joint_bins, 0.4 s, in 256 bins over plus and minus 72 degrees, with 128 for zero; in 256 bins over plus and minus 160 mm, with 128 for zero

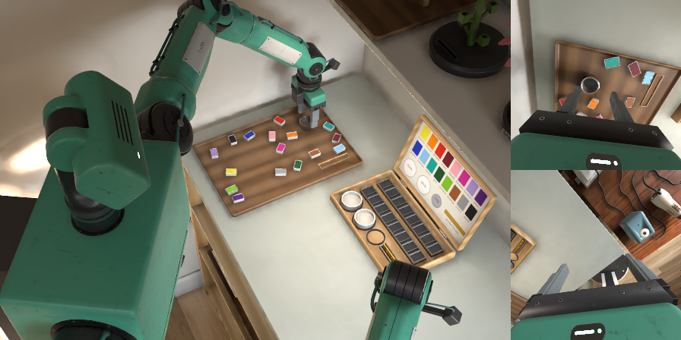R joints 63 10 -72 92 -117 103 -105, 541 51 237, 0 0 -100, 0 -100 0, 110. L joints 40 88 -88 66 113 -46 3, 324 804 63, 0 -1 -100, 56 -83 1, 57. Torso joints 841. Camera 401 -592 1509, -11 63 -77, 99 12 -4

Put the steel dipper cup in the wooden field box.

128 128 128 128 128 128 128 255 126 127 128 124 133 129 120 131 128
